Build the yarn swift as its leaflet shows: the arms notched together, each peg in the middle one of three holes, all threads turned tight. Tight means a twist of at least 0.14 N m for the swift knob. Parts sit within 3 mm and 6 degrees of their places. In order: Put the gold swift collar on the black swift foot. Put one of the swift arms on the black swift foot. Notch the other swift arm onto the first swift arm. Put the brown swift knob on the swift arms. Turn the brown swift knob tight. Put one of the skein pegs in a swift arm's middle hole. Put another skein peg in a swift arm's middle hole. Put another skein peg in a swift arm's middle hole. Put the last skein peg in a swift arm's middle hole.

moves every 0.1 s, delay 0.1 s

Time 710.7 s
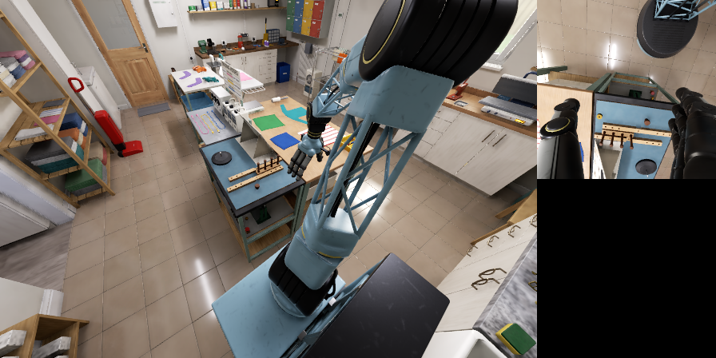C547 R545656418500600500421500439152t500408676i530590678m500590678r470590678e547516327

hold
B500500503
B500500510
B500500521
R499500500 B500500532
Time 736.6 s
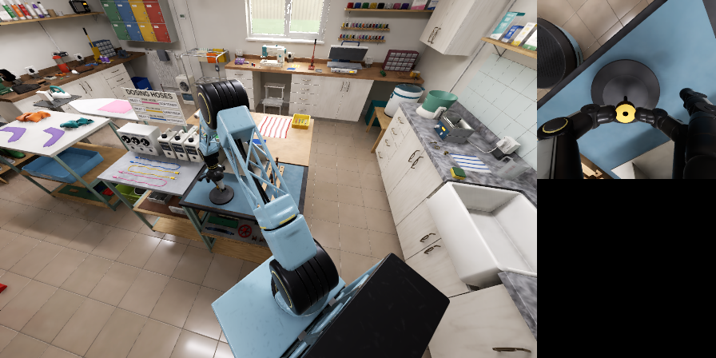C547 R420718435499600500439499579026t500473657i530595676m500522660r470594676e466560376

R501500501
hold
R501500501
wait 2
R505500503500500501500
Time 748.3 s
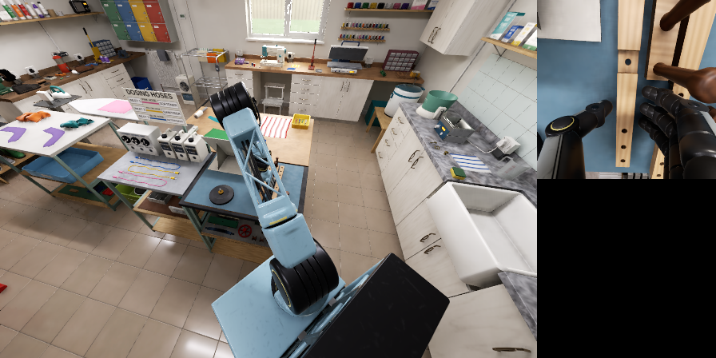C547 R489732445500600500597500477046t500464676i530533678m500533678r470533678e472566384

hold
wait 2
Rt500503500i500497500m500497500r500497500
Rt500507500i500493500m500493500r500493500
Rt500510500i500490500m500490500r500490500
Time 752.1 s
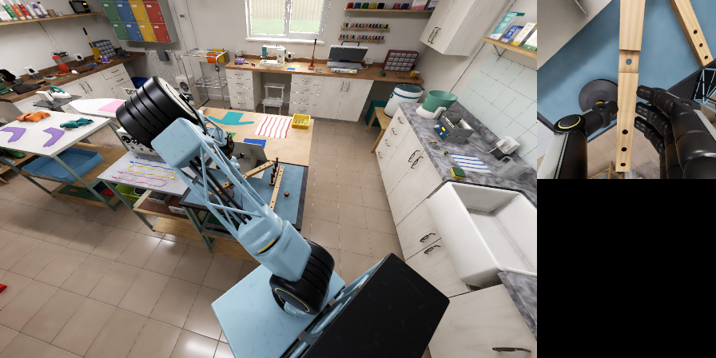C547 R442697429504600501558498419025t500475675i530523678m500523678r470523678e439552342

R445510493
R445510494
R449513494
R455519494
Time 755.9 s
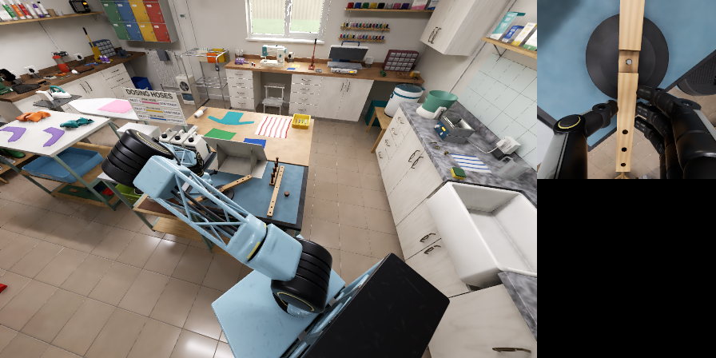C547 R405723425506600501554498416025t500475675i530523678m500523678r470523678e418577338

R501500500
hold
R501500500500500500500t500511496i500494498m500493498r500494498
Rt500504499i500498499m500498499r500498499
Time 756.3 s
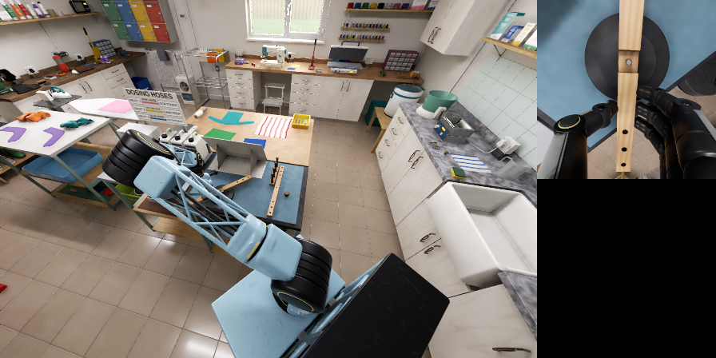C547 R405723425506600501554498416025t500475675i530523678m500523678r470523678e418578338

Rt500499500i500501500m500501500r500501500
hold
Rt500499500i500501500m500501500r500501500
Ri500501500m500501500r500501500
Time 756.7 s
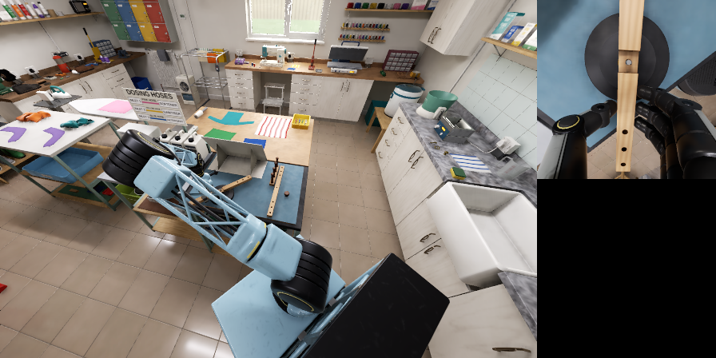C547 R405723425506600501554498416029t500473675i530525678m500525678r470525678e418578338

Rt500497500i500503500m500503500r500503500
Rt500494500i500506500m500506500r500506500
R499500499t500493500
Rt500496500m500504500
Ri500502500r500502500
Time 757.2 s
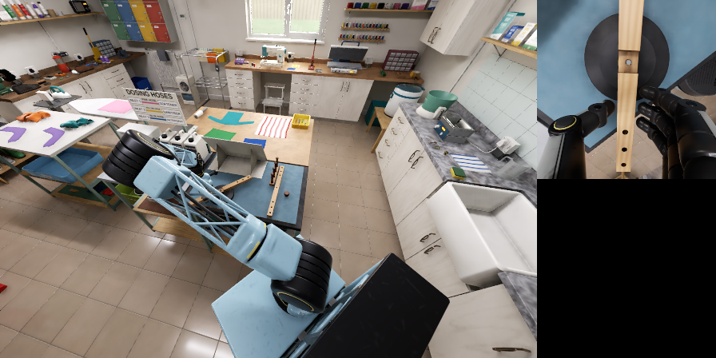C547 R405723425506600501554498416039t500467675i530530678m500530678r470530678e418578338

hold
R500497500
R500487500
R502475500500499500500
R512465501500495501500
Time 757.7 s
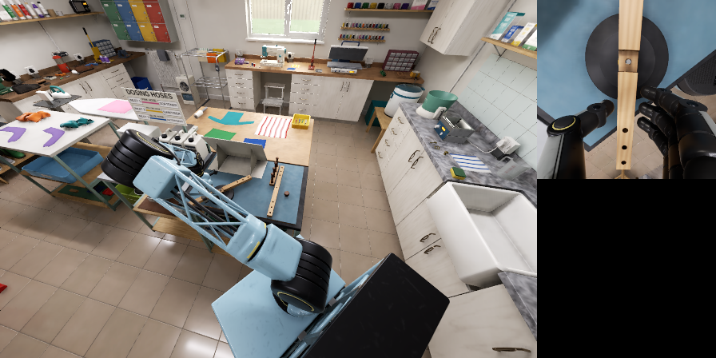C547 R405721425506600501554498416041t500467675i530531678m500531678r470531678e419576337

R525463502500491501500
R541476504499489501500
R551492505499489500500
R555503505499489500500
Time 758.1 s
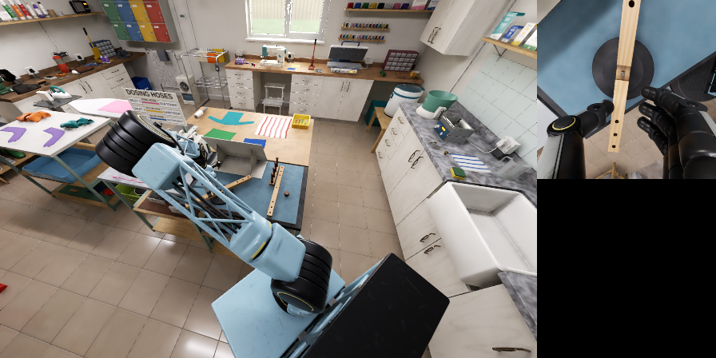C547 R414708426505600502563499423041t500467675i530531678m500531678r470531678e426564337

R555505504499489501500
R556505504500489501500
R556505505500489501500
R556505505499489500500
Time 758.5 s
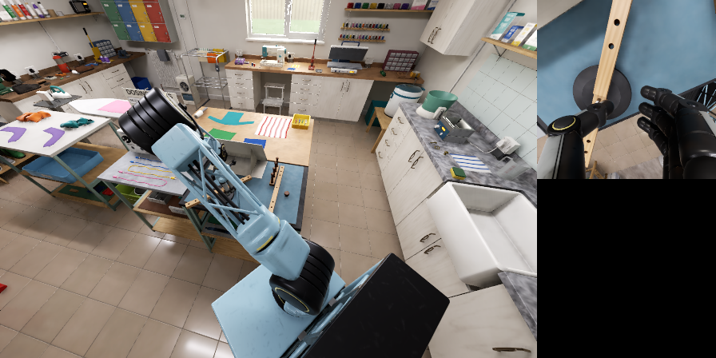C547 R438710427503600502575499434041t500467675i530531678m500531678r470531678e439556347

R556505505499489500500
R555505505499489500500
R556505505500489501500
R556506504499489501500
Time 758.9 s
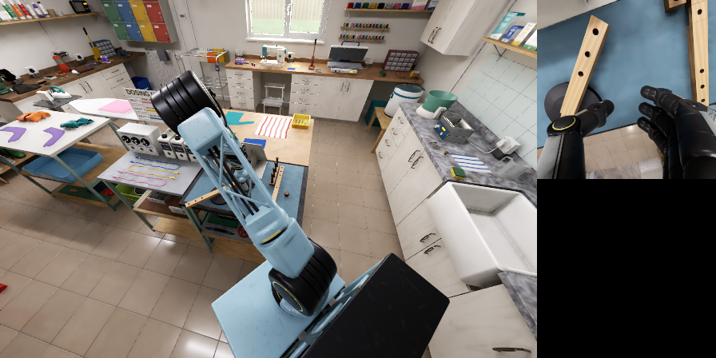C547 R461712430502600502585499447041t500467675i530531678m500531678r470531678e453551357

R557505505499489500500
R556505505499489500500
R555505504499489501500
R554507504500489501500
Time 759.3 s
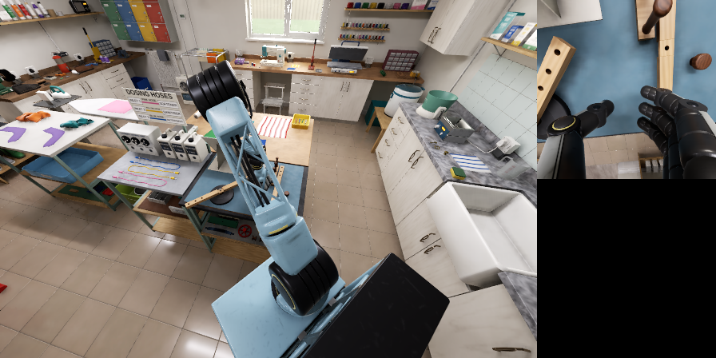C547 R485714432501600501593499463041t500467675i530531678m500531678r470531678e469549368

R550510504500490500500
R534516502499493500500
R517519501499496500500
R505514500
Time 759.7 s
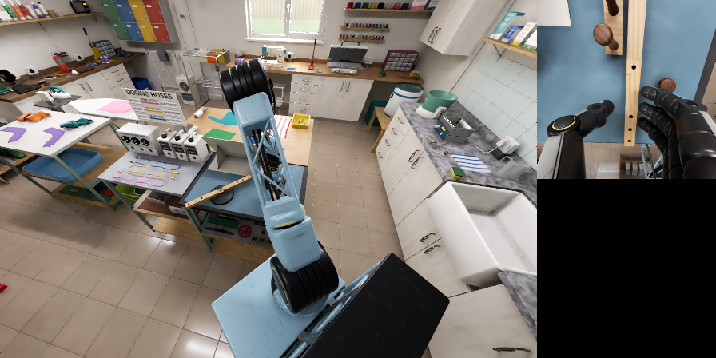C547 R505719433500600500597500476041t500467675i530531678m500531678r470531678e485550377

R501505500
hold
R500500500
hold
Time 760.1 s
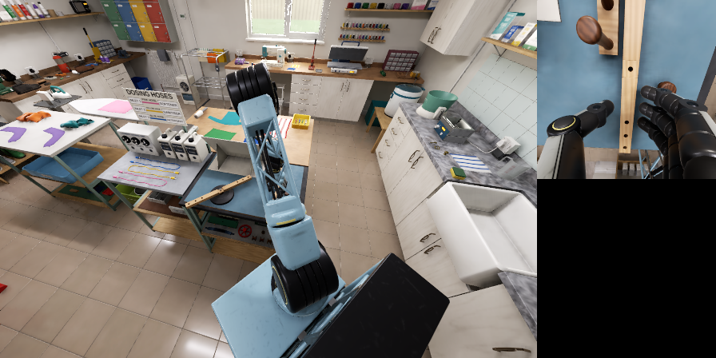C547 R506723433500600499597500478041t500467675i530531678m500531678r470531678e486553380

hold
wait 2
R499500500
hold
hold
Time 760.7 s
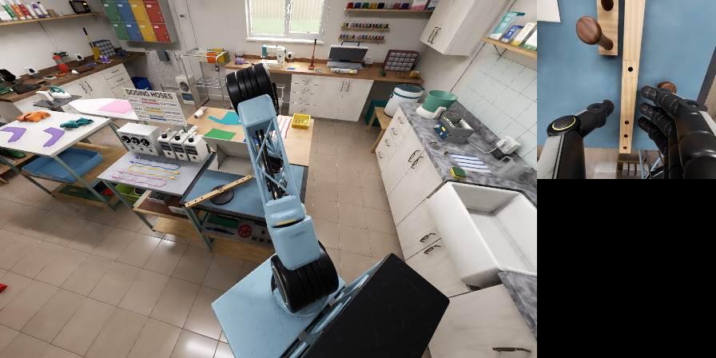C547 R506723433500600500597500477041t500467675i530531678m500531678r470531678e486553380

hold
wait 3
R500510500
R501520499
R501524499
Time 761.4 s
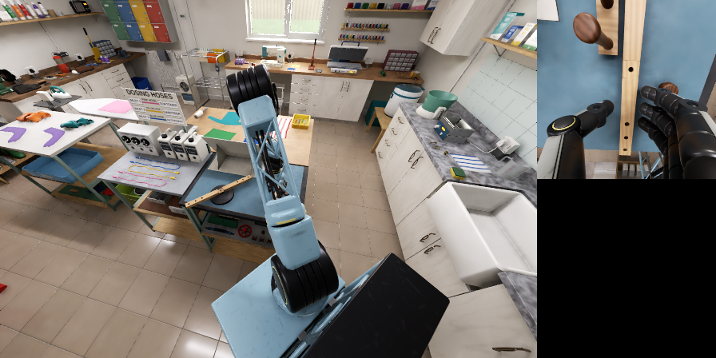C547 R506725433500600499597500477041t500467675i530531678m500531678r470531678e486554381

R501520500
R500512500501500500500
hold
R501500500
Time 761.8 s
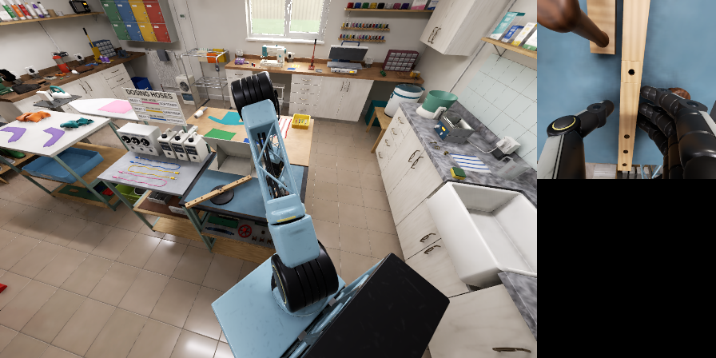C547 R506733433500600500597500477041t500467675i530531678m500531678r470531678e488559385

hold
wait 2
Rt500503500i500497500m500497500r500497500
Rt500506500i500494500m500493500r500494500
Rt500509500i500490500m500490500r500491500
